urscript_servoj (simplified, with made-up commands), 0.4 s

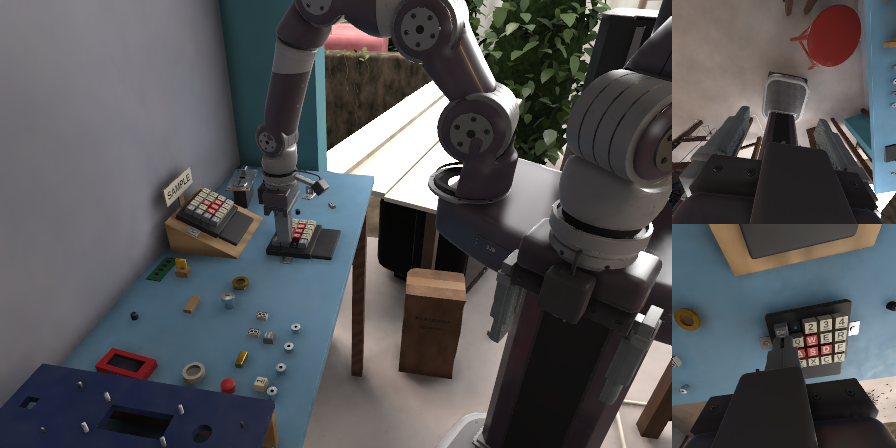R joints 72 34 31 97 0 17 -14, 173 -531 45, 0 0 -100, -84 -54 0, 3. L joints -26 -1 22 114 0 45 26, 331 59 250, 0 0 -100, 0 -100 0, 94. Torso joints 744. Base. Camera 690 122 585, -61 -59 -53, -69 72 -1
right: servoj([1.2509, 0.5893, 0.5459, 1.6992, -0.0017, 0.3052, -0.2492])
right: rq_move(246)
left: servoj([-0.4537, -0.0179, 0.3867, 1.9917, -0.0005, 0.7821, 0.4539])
left: rq_move(0)
set_torso([0.744])
set_base([0.000, 0.000, 0.0000])

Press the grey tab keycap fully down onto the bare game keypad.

right: servoj([1.2238, 0.5301, 0.5457, 1.7474, 0.0161, 0.3203, -0.2391])
right: rq_move(178)
left: servoj([-0.4508, -0.0213, 0.3848, 1.9928, 0.0005, 0.7862, 0.4504])
set_torso([0.742])
set_base([0.000, 0.000, -0.0001])
